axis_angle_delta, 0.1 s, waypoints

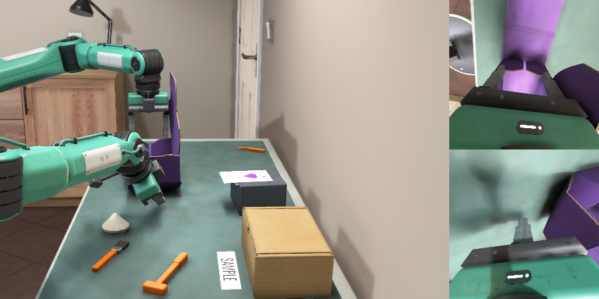R 569 -217 37, 45 48 -75, -14 87 47, 0. L 604 121 100, 0 1 -100, 99 -13 0, 82. Base. Camera 358 -1394 518, 29 91 -29, 96 -29 2

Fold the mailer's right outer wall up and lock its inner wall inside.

right position: 0.6 3.9 0.6; rotation: -0.16 0.11 -0.98 0.5
left position: 0.0 0.1 -1.1; rotation: 0.05 -0.77 -0.64 0.5
base: 0.0 0.0 0.0
